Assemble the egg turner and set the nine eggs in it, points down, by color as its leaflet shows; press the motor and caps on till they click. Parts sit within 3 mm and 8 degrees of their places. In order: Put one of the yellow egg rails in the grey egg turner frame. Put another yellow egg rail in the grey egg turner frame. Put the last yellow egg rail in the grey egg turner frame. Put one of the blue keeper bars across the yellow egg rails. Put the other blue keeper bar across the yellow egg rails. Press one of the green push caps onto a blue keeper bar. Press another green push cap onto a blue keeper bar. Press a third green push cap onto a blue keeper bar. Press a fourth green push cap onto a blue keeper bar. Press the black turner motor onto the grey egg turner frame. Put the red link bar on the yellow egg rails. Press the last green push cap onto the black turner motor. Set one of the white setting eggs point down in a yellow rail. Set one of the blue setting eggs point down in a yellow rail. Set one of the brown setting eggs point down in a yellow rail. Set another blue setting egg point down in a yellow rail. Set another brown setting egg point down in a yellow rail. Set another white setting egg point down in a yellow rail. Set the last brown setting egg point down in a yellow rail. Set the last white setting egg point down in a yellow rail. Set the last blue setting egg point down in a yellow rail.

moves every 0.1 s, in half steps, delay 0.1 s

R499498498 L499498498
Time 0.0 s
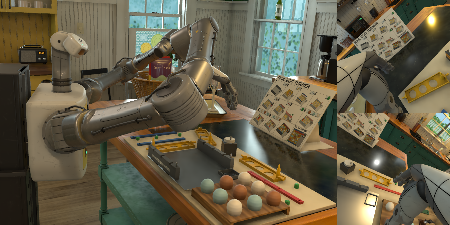C515 R541570531500600500598500521104t509490633i525612635m507613635r489613631e510548443 L534579647500600500402500479104t509510633i525388635m506387635r489387631e449572693

L494494502500502500500
L485490507500506500500
L471482516500512500500
L462474523500518500500
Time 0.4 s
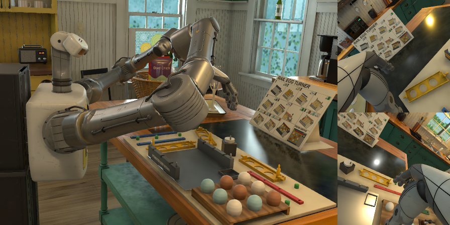C515 R541571531500600500598500521104t509490633i525612635m507613635r489613631e510548443 L532578648500600500402500483104t509510633i525388635m506387635r489387631e448571693

L453468528500524500500
L447462533500528500500
L447462533500528500500
L452466529500524500500
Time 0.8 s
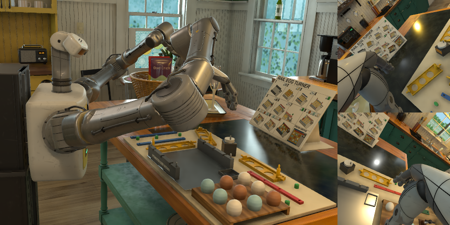C515 R541570531500600500598500521104t509490633i525612635m507613635r489613631e510548443 L522571655500600500400500501104t509510633i525388635m506387635r489387631e436569697

L464474522500518500500
L476482515500512500500
L485490507498506501500
hold
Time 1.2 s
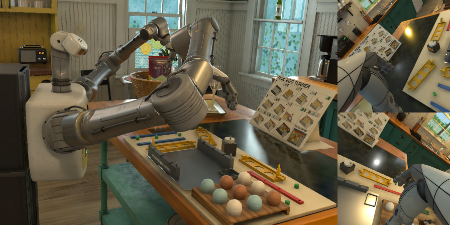C515 R541570531500600500598500521104t509490633i525612635m507613635r489613631e510548443 L516566660501600500401501514104t509510633i525388635m506387635r489387631e427566698

hold
hold
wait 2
L497496497
hold
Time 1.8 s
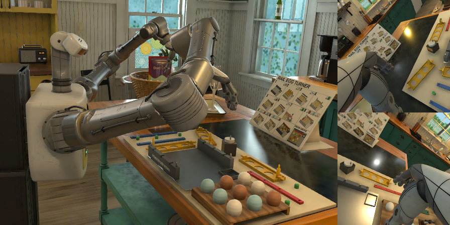C515 R541570531500600500598500521104t509490633i525612635m507613635r489613631e510548443 L515566660500600500401500514104t509510633i525388635m506387635r489387631e426566698

hold
hold
L496498498 B499500506
B497500520
B494501537
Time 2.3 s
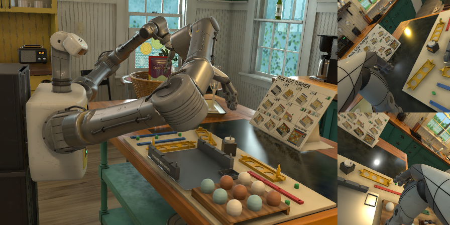C515 R541571532500600500598500521104t509490633i525612635m507613635r489613631e510548444 L515566660500600500401500513104t509510633i525388635m506387635r489387631e425566698

B491501551
B490501559
R494498499 B490501559
B492501550
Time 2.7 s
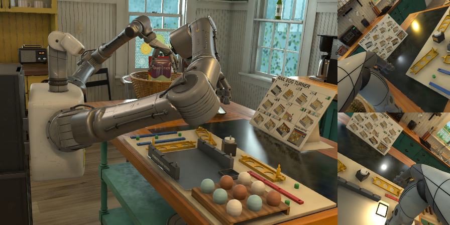C515 R538570551500600500594500535104t509490633i525612635m507613635r489613631e520548460 L493566675500600500400500499104t509510633i525388635m506387635r489387631e400566700

B494501536
B497500519
hold
hold
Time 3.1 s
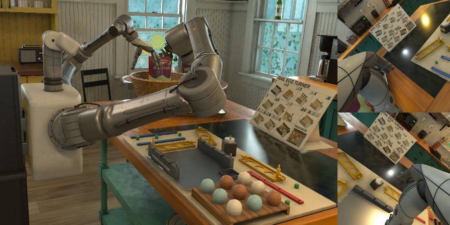C515 R533570566500600500589500545104t509490633i525612635m507613635r489613631e526548473 L475566684500600499401500488104t509510633i525388635m506387635r489387631e380566699

hold
hold
hold
R497500500501500502500
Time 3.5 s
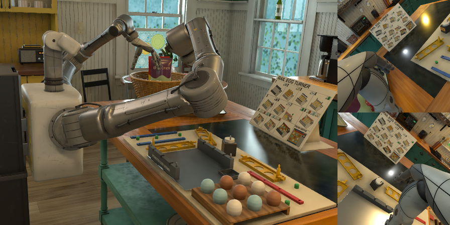C515 R533571566500600500589500545104t509490633i525612635m507613635r489613631e526548474 L475566684500600500401500488104t509510633i525388635m506387635r489387631e380566698

R492504506505500506500
R484510518509500514500e505508506
R473516530515500521500e506510508
R465520542521500532500e510518510
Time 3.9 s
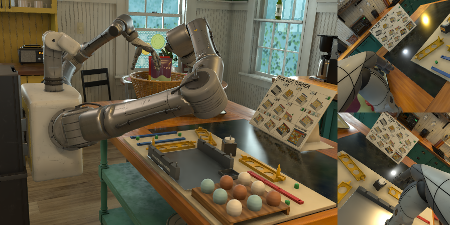C515 R532572568495600503589503545104t509490633i525612635m507613635r489613631e526549474 L475566684500600500401500488104t509510633i525388635m506387635r489387631e380566698

R454518551527504542500e513526510
R446514560532508554500e515530511
R439508568535512564500e517536514
R436496573537516576500e518542516
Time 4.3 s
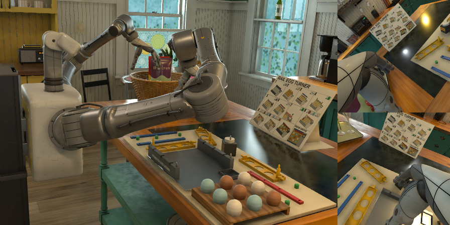C515 R521575581466591522587522545104t509490633i525612635m506613635r489613631e529553477 L475566684500600500401500488104t509510633i525388635m506387635r489387631e380566698

R441480577538524588500e518548516
R454462579537534602500e517550517
R478448580534540614500e517558517
R512438581530548628500e517564517
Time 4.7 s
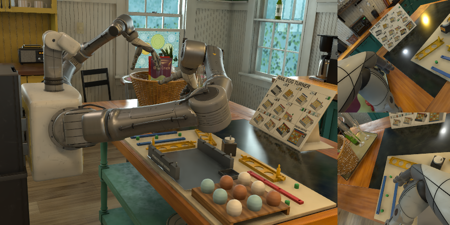C515 R507570599428546551568560542104t509490633i525612635m506613635r489613631e532561481 L475566684500600500401500488104t509510633i525388635m506387635r489387631e380566698

R556440578523556639500e517574517
R604454573518562648500e514576517
R650486563513566658500e510578518
R690532551507570665500e510586515
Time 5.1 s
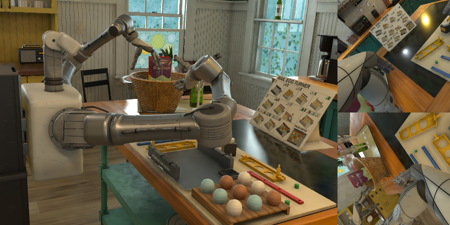C515 R519555618450466580503591541104t509490633i525612635m506613635r489613631e536574485 L475566684500600500401500488104t509510633i525388635m506387635r489387631e380566698

R698574542501570668500e508574525
R656578548497564660500
R582550565497554645500
R524524576497548632500
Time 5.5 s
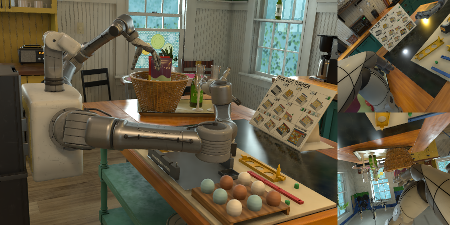C515 R561566629546463581434547559104t509490633i525612635m506613635r489613631e537586491 L476566684500600500401500488104t509510633i525388635m506387635r489387631e380566698

R491526574496546625500e496430589
R477538560493550617500e489424587
R476548543494556609500e483430584
R480558527498562598500e481446578
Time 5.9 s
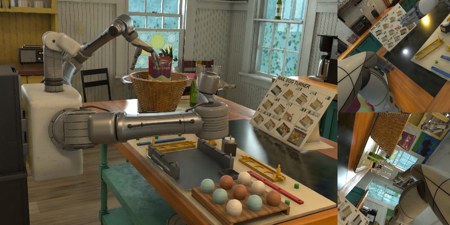C515 R565576644578527557445486582104t509490633i525612635m506613635r489613631e537574508 L475566684500600500401500488104t509510633i525388635m506387635r489387631e380566698

R489562515501568587500e480462573
R495554504505572579500e479470569
R496538495508576573500e477468563
R494520487509576568500e473458558
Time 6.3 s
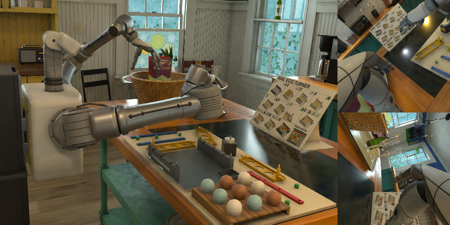C515 R562591647561576523507466594104t509490633i525612635m506613635r489613631e533565523 L475566684500600500401500488104t509510633i525388635m506387635r489387631e380566698

R489508480510576559500e469450551
R484500477508574550500e468452547
R481496477506568542500e467454542
R480494475505562535500e469458538
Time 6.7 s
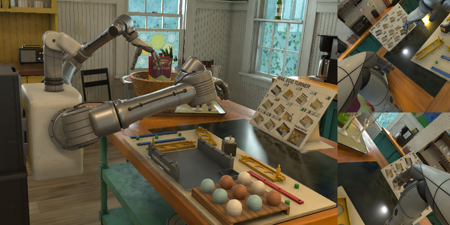C515 R559595644528596504568477570104t509490633i525612635m506613635r489613631e527556533 L475566684500600500401500488104t509510633i525388635m506387635r489387631e380566698

R478492477504558527500e471466534
R478490477502550522500e474472532
R479490481500542516500e474476529
R482492484499534511500e479482525
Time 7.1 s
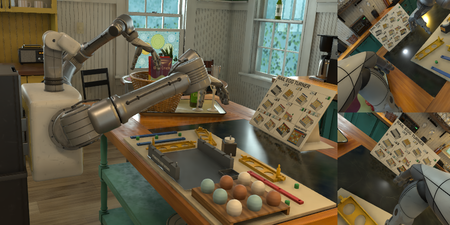C515 R553595639507600501594493534104t509490633i525612635m506613635r489613631e522547539 L475566684500600500401500488104t509510633i525388635m506387635r489387631e380566698

R486492486499524508500e484488518
R491494489499516506500e490494513
hold
hold
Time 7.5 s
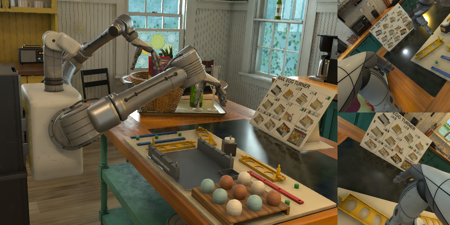C515 R550594637500600500599500515104t509490633i525612635m506613635r489613631e519544541 L475566684500600500401500488104t509510633i525388635m506387635r489387631e380566698

hold
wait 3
R498496494
hold
hold
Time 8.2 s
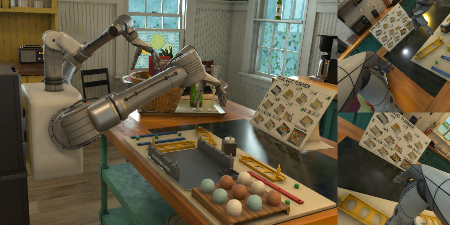C515 R550594636500600500599500514104t509490633i525612635m506613635r489613631e519544542 L475566684500600500401500488104t509510633i525388635m506387635r489387631e380566698

R497498497
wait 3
Rr500491501
Rr499460495
Ri501500500r500434467
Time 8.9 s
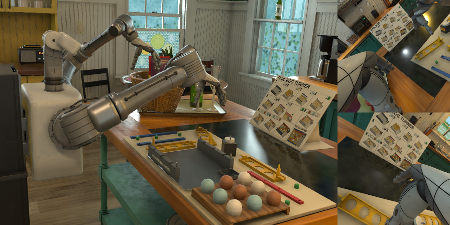C515 R550594636500600500599500514104t509490633i525612635m506613635r489607632e519544541 L475566684500600500401500488104t509510633i525388635m506387635r489387631e380566698

Rr500445446
Rr502474452
Rr501497474
Rr501500491
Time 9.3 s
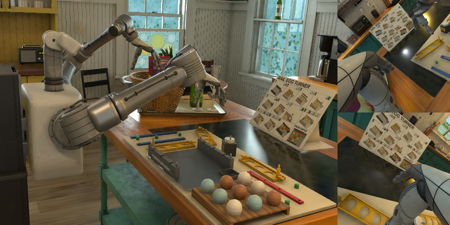C515 R550594636500600500599500514104t509490633i526612635m506613635r489543578e519544541 L475566684500600500401500488104t509510633i525388635m506387635r489387631e380566698

Rr500500495
R499506496t501505501i500496501m500496500
R499520496t501509501i500492501m500493500
R499540496t502511500i500490500m500490500
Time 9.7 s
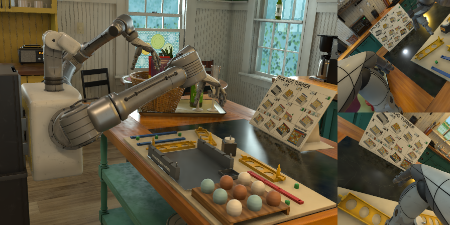C515 R550595636500600500599500514101t509493634i526610636m506610635r489543571e519544541 L475566684500600500401500488104t509510633i525388635m506387635r489387631e380566698

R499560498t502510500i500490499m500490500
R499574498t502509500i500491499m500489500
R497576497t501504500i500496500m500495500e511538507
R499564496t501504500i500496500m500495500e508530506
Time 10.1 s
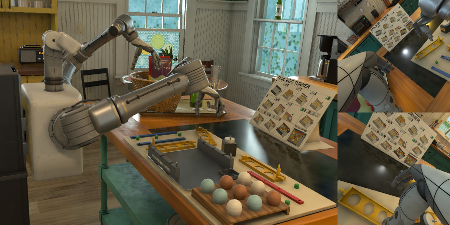C515 R550609636500600500599500514075t511506634i526596635m506597635r489543571e522550542 L475566684500600500401500488104t509510633i525388635m506387635r489387631e380566698

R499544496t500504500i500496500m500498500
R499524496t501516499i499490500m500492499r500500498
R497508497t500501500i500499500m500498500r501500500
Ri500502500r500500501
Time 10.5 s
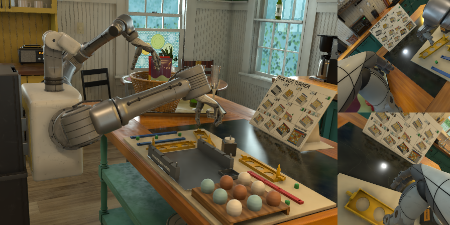C515 R550617636500600500599500514058t513516634i525589635m506591635r489543570e523555542 L475566684500600500401500488104t509510633i525388635m506387635r489387631e380566698

Rt499492500
hold
R497498490
R494498477
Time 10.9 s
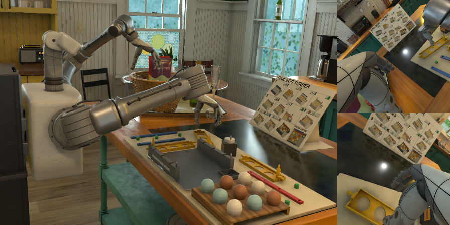C515 R550618636500600500599500514068t512509634i525593635m506593635r489543572e523555542 L475566684500600500401500488104t509510633i525388635m506387635r489387631e380566698

R490498466
R489498465
R491498474
hold
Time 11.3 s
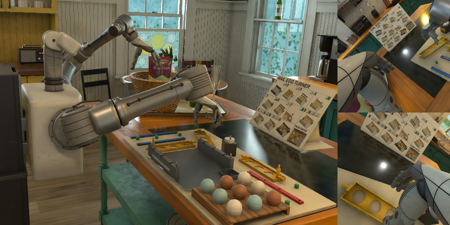C515 R548618630500600500599500515068t512508634i525593635m506593635r489543572e525554537 L475566684500600500401500488104t509510633i525388635m506387635r489387631e380566698

R499500496
hold
hold
R499512496
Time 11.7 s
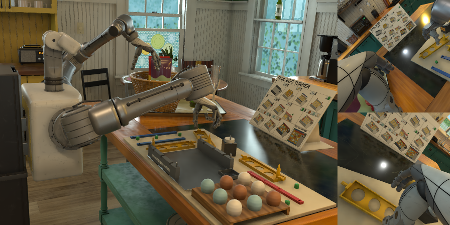C515 R548618629500600500599500515068t512508634i525593635m506593635r489543572e526554536 L475566684500600500401500488104t509510633i525388635m506387635r489387631e380566698

R499530496
R500550497
R499558498500498500500e505532512
R499552498
